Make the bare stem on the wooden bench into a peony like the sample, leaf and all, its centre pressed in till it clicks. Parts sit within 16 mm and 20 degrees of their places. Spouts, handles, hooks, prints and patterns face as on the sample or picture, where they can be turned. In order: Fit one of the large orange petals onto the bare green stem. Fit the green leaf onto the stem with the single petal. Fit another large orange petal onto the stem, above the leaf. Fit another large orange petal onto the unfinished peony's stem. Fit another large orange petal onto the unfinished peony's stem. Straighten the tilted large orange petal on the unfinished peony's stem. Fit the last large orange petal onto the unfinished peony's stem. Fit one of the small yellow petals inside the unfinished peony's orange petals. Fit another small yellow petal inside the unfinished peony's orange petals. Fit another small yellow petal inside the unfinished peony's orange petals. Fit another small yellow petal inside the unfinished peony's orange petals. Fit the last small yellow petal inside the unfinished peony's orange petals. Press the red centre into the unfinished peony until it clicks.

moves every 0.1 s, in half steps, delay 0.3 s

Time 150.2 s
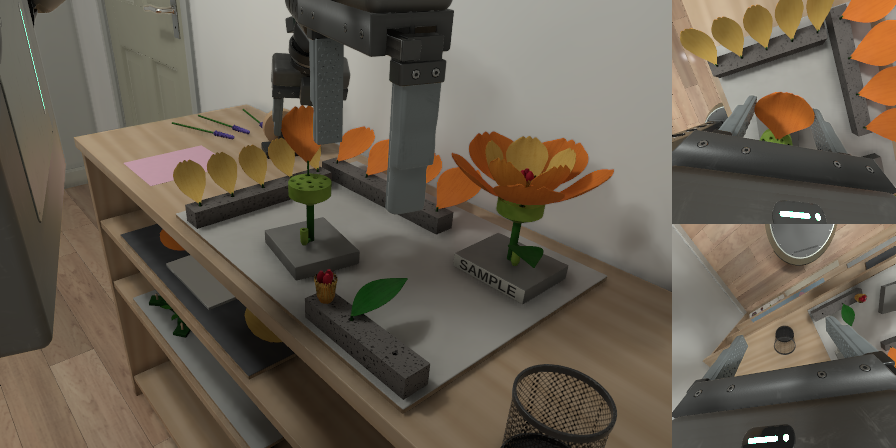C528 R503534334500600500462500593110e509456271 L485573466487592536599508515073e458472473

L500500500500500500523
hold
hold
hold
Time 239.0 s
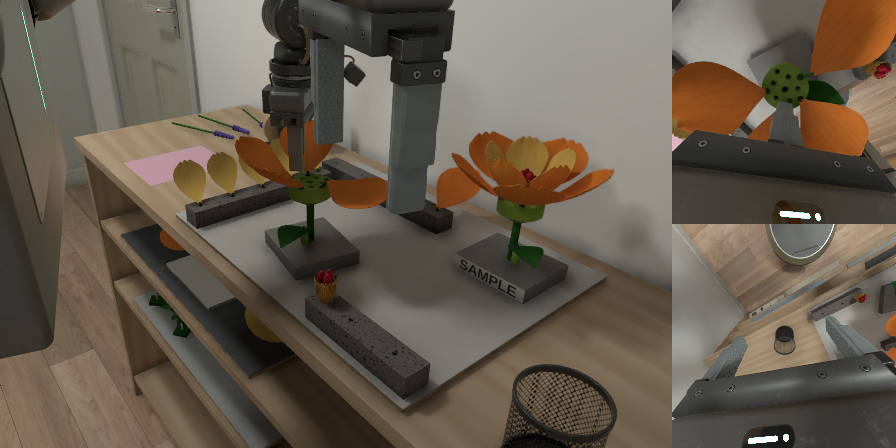C528 R503534335500600500462500593110e509456271 L484579446500600500485500401000e449480487

hold
hold
L509500490506508504516
L520498483513520513500
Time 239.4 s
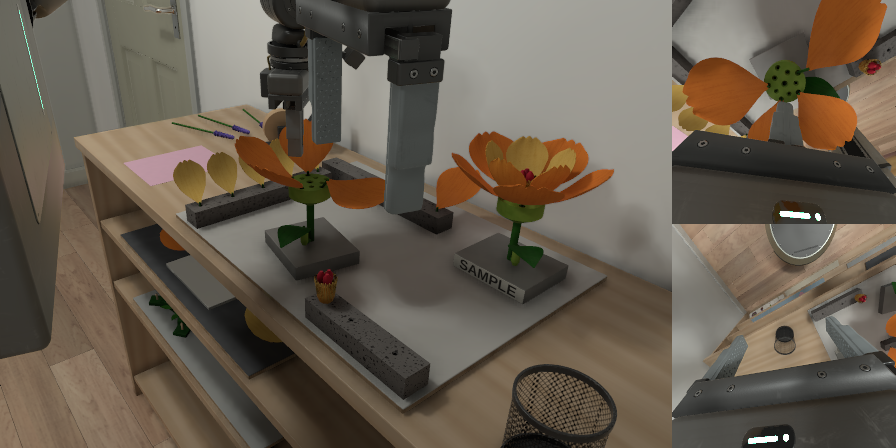C528 R503534334500600500462500593110e509456271 L483574446500600500485500401000e447477487

L530500477524540528500
L536504475530556540500
L537510473532564551500e616498330
L533514474529562554500e602506314
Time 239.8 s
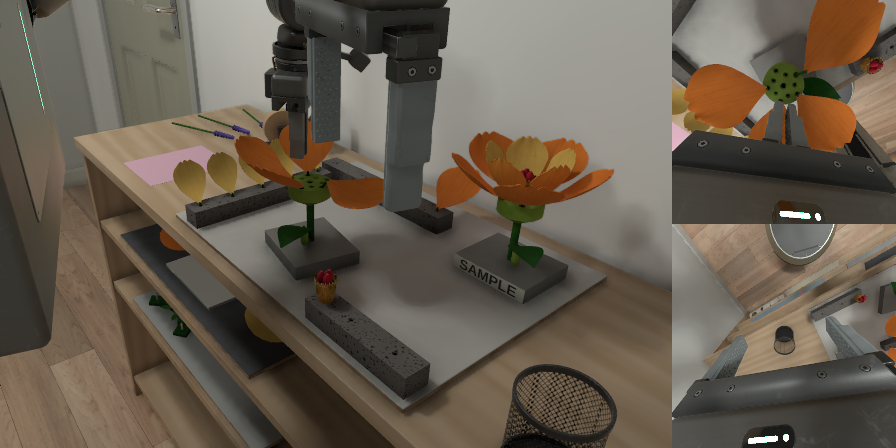C528 R502534335500600500462500593110e509456271 L486574445495600506476504403016e456475477

L529514480523548543500e575510334
L522514484514530529500e546516379
L512510492507514515500
hold
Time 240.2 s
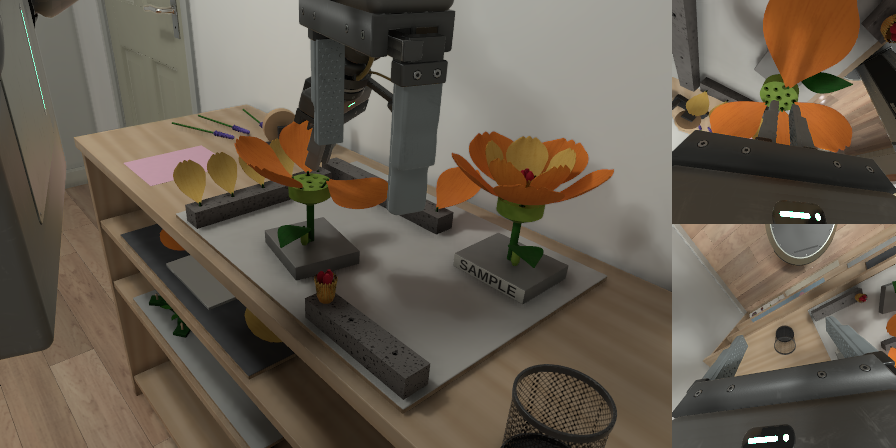C528 R503534334500600500462500593110e509456271 L493576439470590533437507423016e476476444

L501500502500502500500
hold
hold
L498502501499500498484
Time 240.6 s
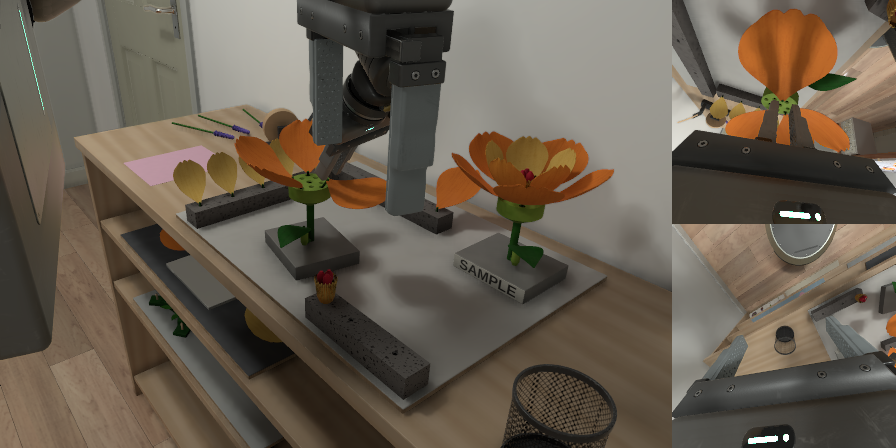C528 R503534334500600500462500593110e509456271 L495578438465585540429504430016e479478435

L495504504501500497500
L496506506
L496506506
L497506503
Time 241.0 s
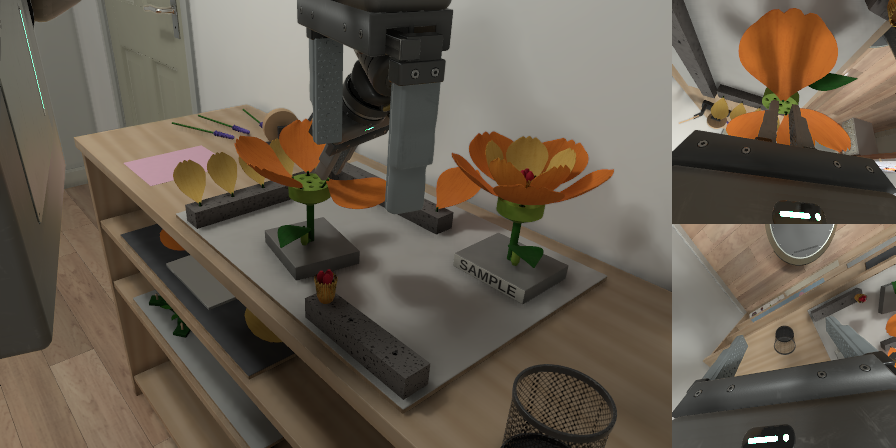C528 R503534334500600500462500593110e509456271 L495578438466585540429505430005e479478436

L497506503
L497506503
L497506503
hold
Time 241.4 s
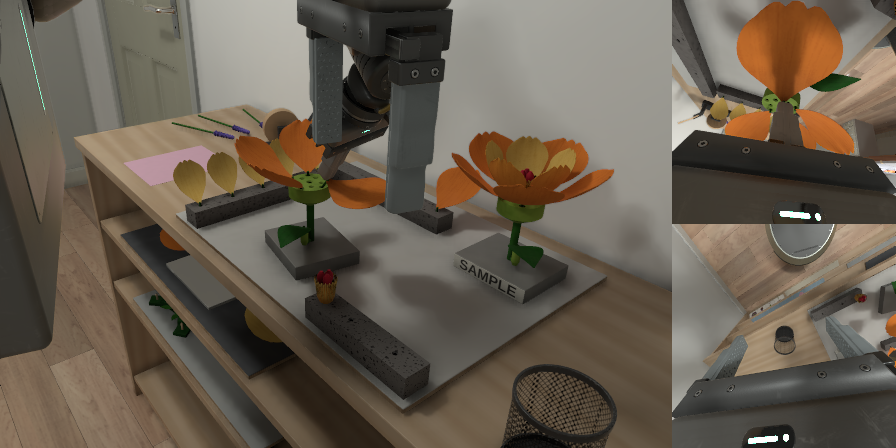C528 R503534334500600500462500593110e509456271 L494579439467585541429505430000e479478437

hold
L497502503492500494500
L496500506485500488500
L494500508482500485500
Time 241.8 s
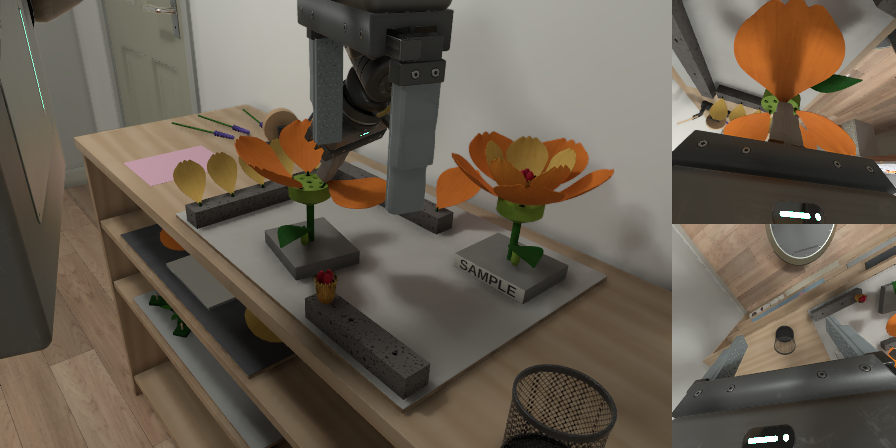C528 R503534334500600500462500593110e509456271 L494580439467585541429505430000e479479437

L492500509480500484500
L492502509477500482500e462496589
L494502508475500481500e456508601
L494502508474500479500e452510596
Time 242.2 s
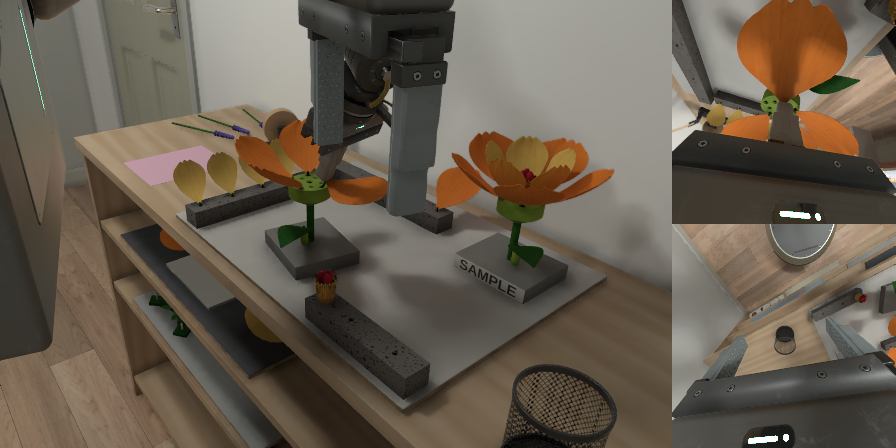C528 R503534334500600500462500593110e509456271 L493580440473591533429504430000e474476449

L494502508474500479500e448508589
L494502506477500480500e450508578
L495502504479500482500
L497502503483500487500
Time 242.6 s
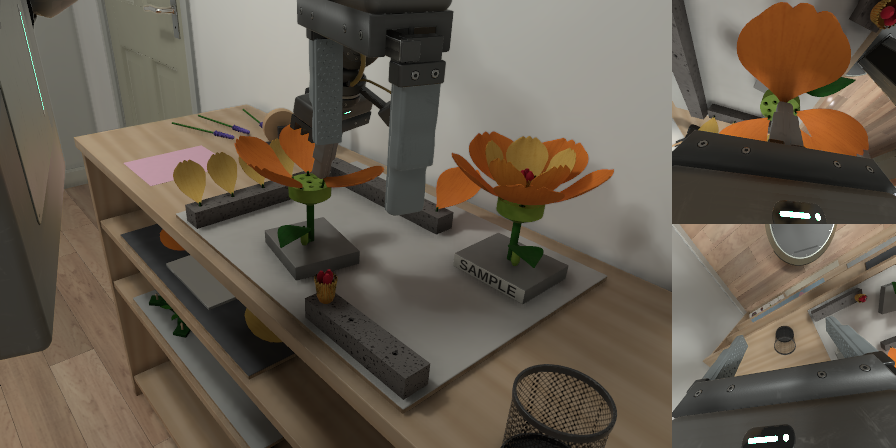C528 R503534334500600500462500593110e509456271 L492580441486598517429502429000e465476468

L497502503486500490500
L499502503492500494500
L500500500
hold
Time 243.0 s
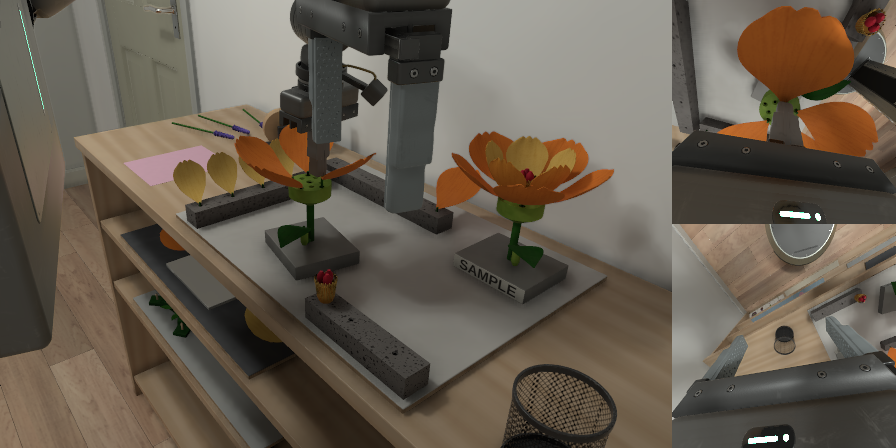C528 R502534334500600500462500593110e509456271 L491580442497600503429500429000e457478479

hold
L500500500
hold
hold
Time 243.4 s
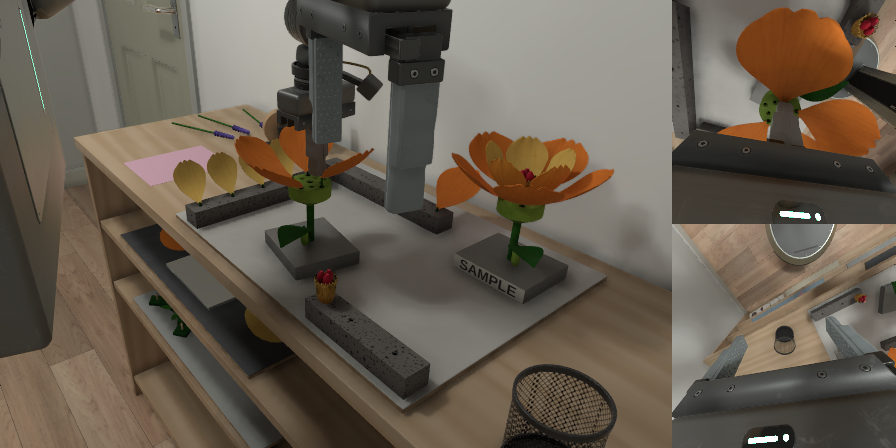C528 R502534334500600500462500593110e509456271 L491580442499600501429500429000e456479480

L500504500499500498500
L499508498
L497512499
L498516501
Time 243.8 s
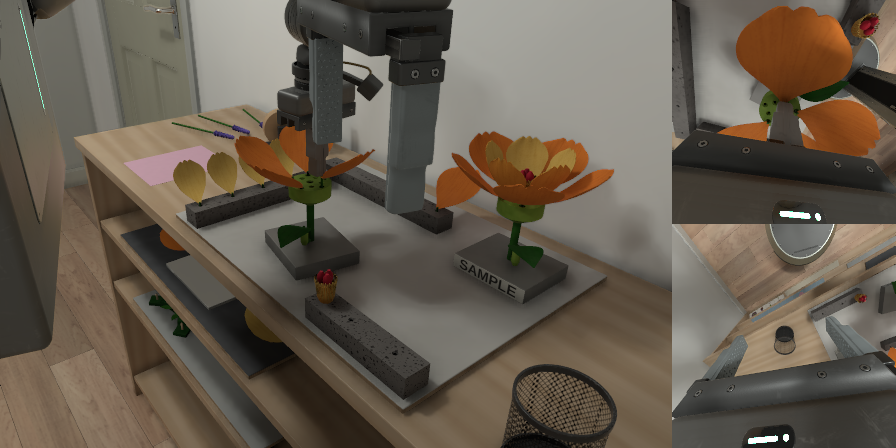C528 R502534334500600500462500593110e509456271 L491581442499600501429500429000e456479480

L500516500498500501500
L500514500
L500512500
L498512501
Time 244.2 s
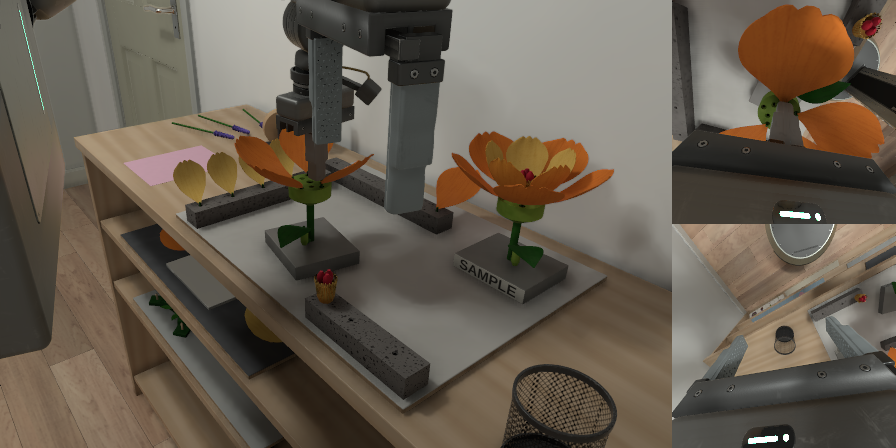C528 R502534334500600500462500593110e509456271 L491583442500600500429500429000e456481481

L498512501
L498512501
L500496500
L500474500
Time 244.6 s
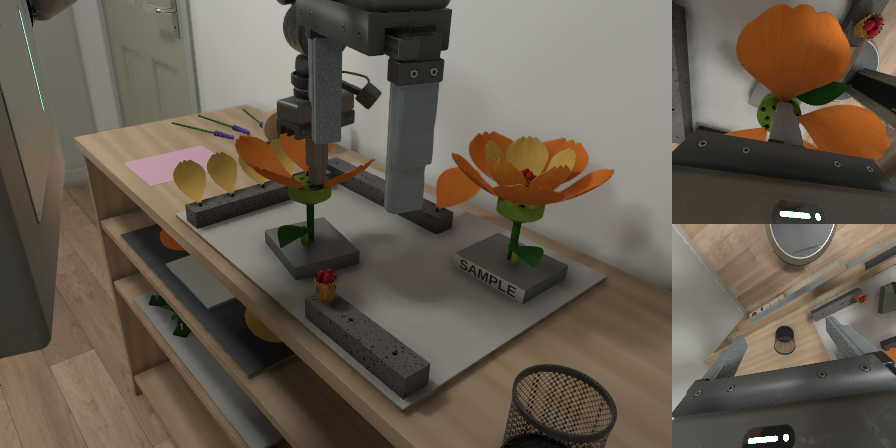C528 R502534334500600500462500593110e509456271 L491584442500600500430500429000e456482482

L500452500
L498444501
L497458499
hold
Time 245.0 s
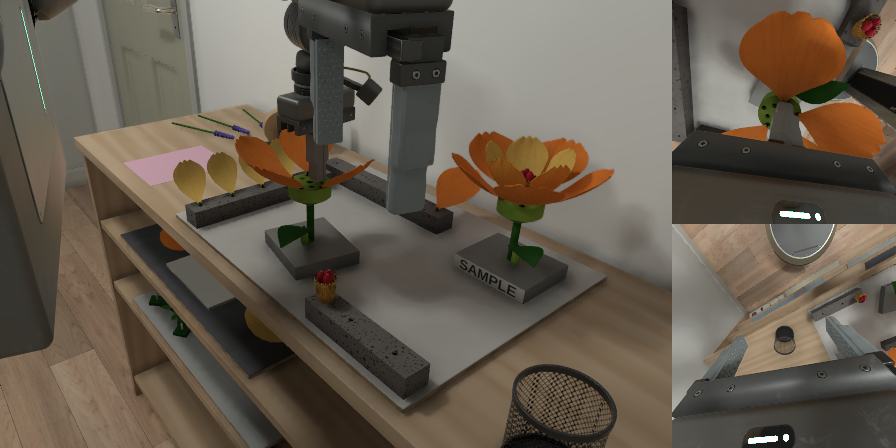C528 R503534335500600500462500593110e509456271 L492580442500600500430500429000e455479481

hold
hold
hold
L500486500500500500540
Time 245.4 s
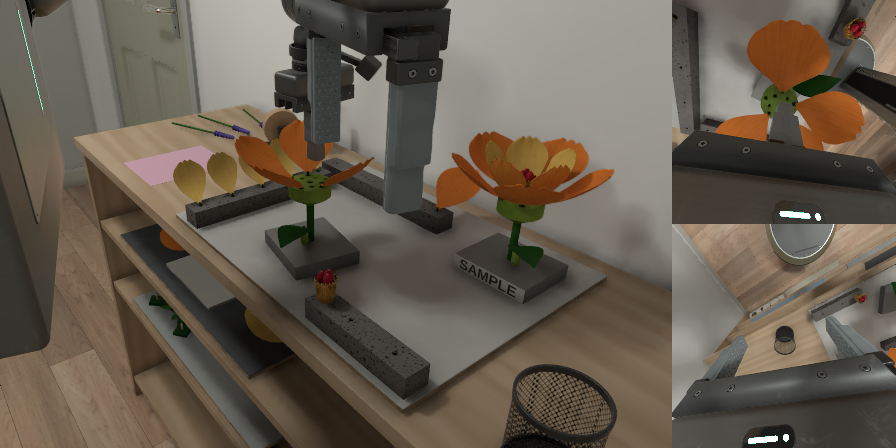C528 R502534334500600500462500593110e509456271 L491574442500600500429500429000e453476481

L497466499500500500540e485472494
L503434501501496497540
L506410504501492497540
L520394510501480496540
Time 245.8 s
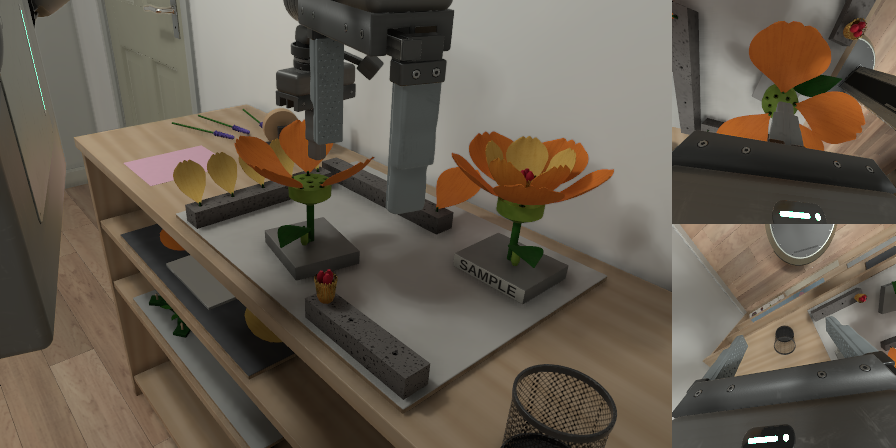C528 R503534334500600500462500593110e509456271 L491572442500600500430500429000e451474481

L534396520500468494540
L558418533499460492540
L577448546497454492540e504486482
L598484558497446491540
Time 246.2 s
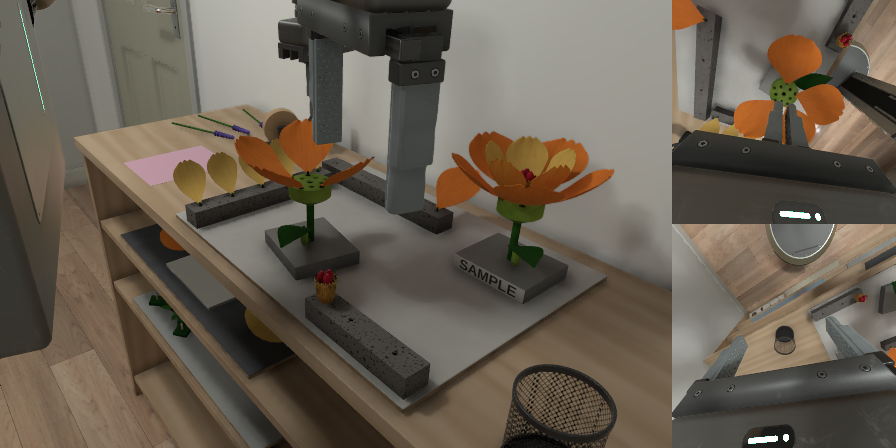C528 R502534334500600500462500593110e509456271 L495553444503600500439502421021e444463479

L611512566498442488540
L616538569496438487532
L618552570495436485500
L617562571493434485500
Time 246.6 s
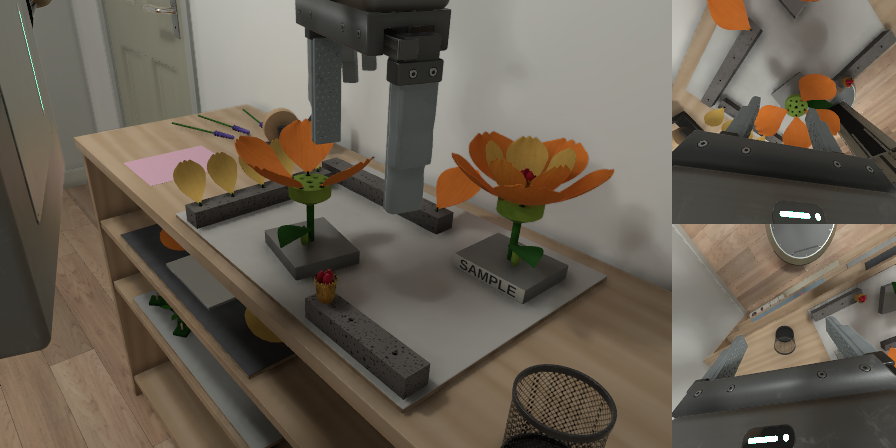C528 R502534334500600500462500593110e509456271 L512547455509600500470503405078e448464476

L616568569493434485500
L610578564490436484500
L601588557490438484500
L579606545489440485500
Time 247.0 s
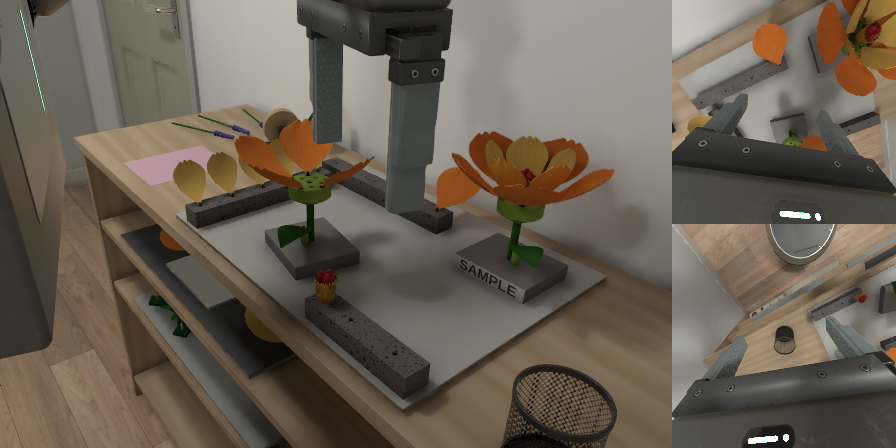C528 R502534334500600500462500593110e509456271 L535558468517598501514499401096e462478473

L558622533489444485500
L530626520490456489500
L511614507493470492500
L500584500
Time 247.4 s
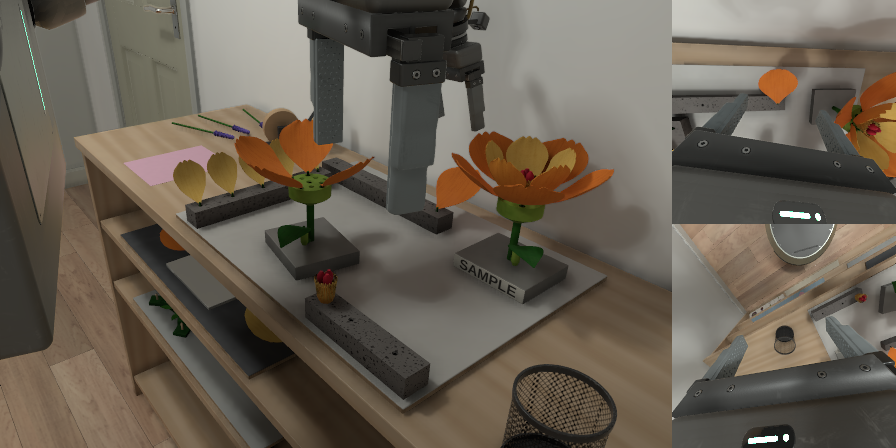C528 R503534334500600500462500593110e509456271 L551574477525597502548490413096e471493470

L499556498499494496500
L499526498
hold
L500500500
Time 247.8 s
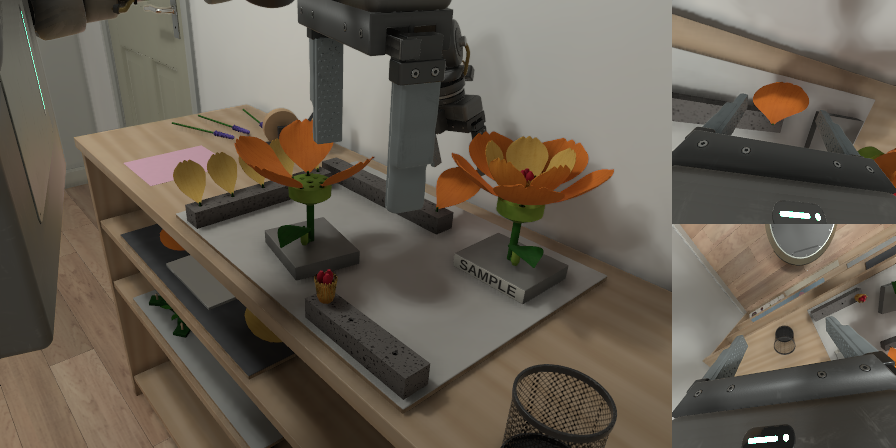C528 R503534335500600500462500593110e509456271 L553595479529596503563483424096e473511472

hold
hold
L502506499
L503514501
L507528502500498500500
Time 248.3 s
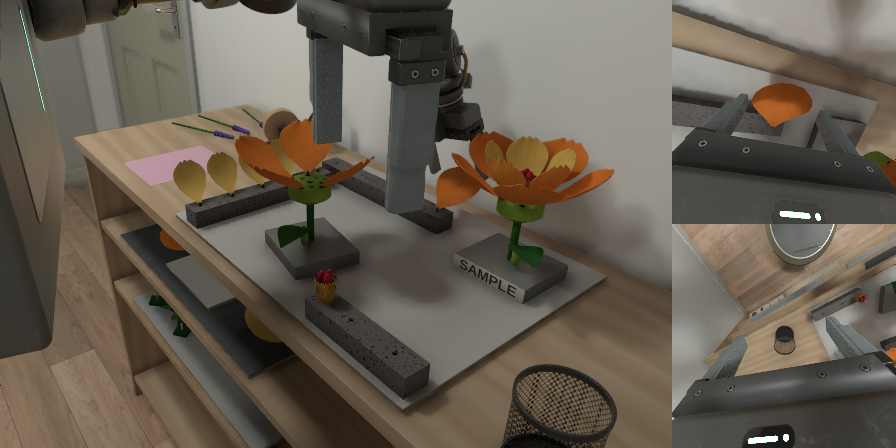C528 R502534334500600500462500593110e509456271 L553596479529596503563483424096e473512472

L509534503
L509532501
L507522502
L504512501
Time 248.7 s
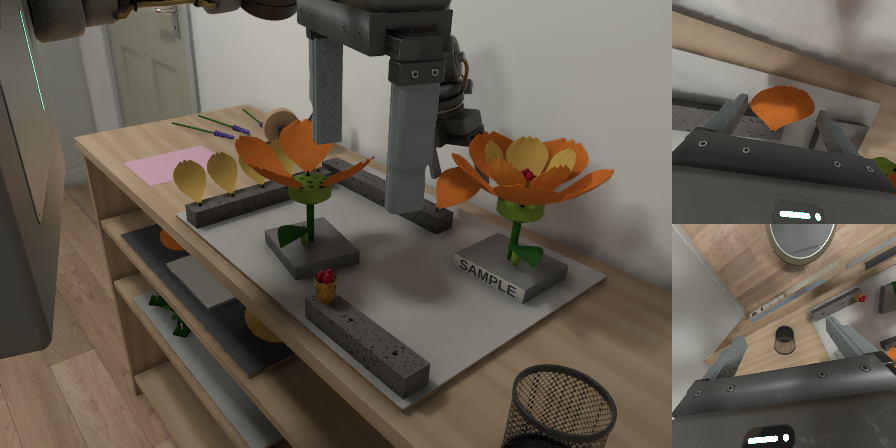C528 R502534334500600500462500593110e509456271 L555601479529596503563483425096e475516470

hold
hold
hold
L500500500502500499497
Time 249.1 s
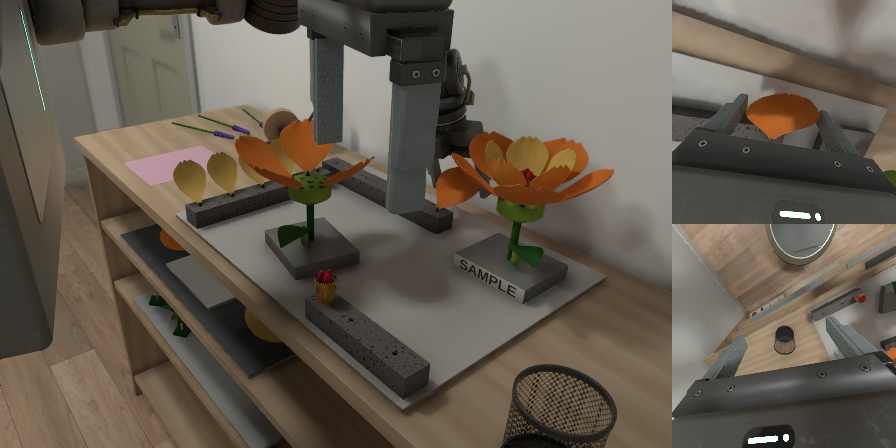C528 R503534334500600500462500593110e509456271 L556604479529596503563483425096e476518468

L500500500502500499496
L500498500500500500500
L500498500500500500497
hold
L499500498500500500497
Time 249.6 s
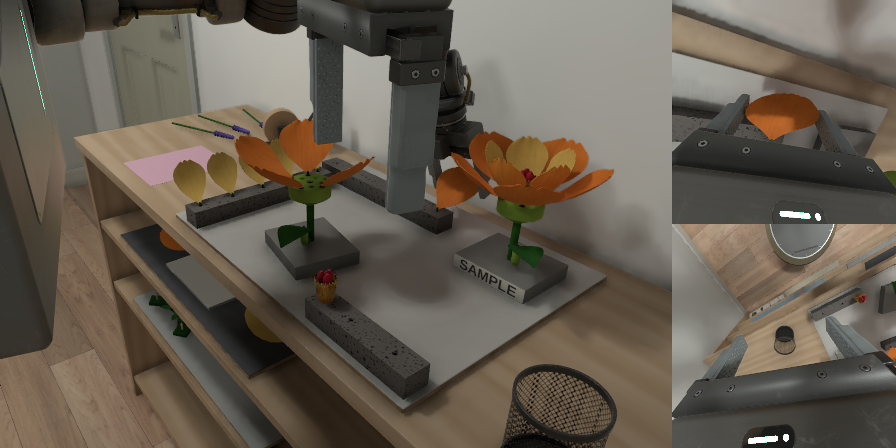C528 R503534334500600500462500593110e509456271 L556604479529595504563483424092e476518468

hold
L498500501500500500497
hold
hold
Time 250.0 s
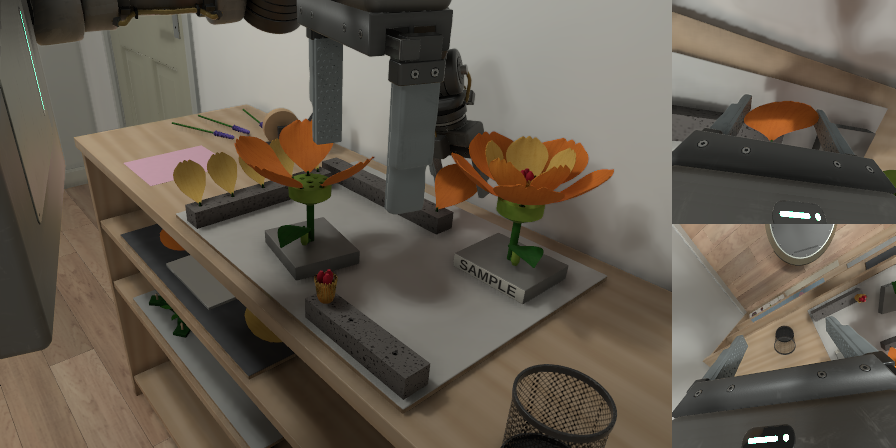C528 R502534334500600500462500593110e509456271 L556603479530595504563483424086e476518468

L500500500500500500497
L500498500
L500496500
L500496500500500500497
